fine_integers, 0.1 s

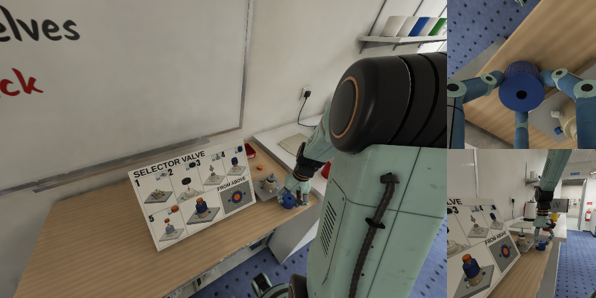R 221 -262 38, 0 1 -100, 98 18 0, 47, tips 0 -32 146, 28 16 146, -27 16 146. Base. Camera 49 167 609, 67 -39 -63, -50 -86 0
22093,-26155,3807,-20053,-24072,-56,4749,0,-3185,14627,2799,1576,14631,-2699,1578,14582,0,0,0

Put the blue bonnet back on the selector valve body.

22092,-26155,4407,-19416,-24588,-53,3180,0,-364,13345,-637,-377,12550,640,-399,12609,1,-2,0
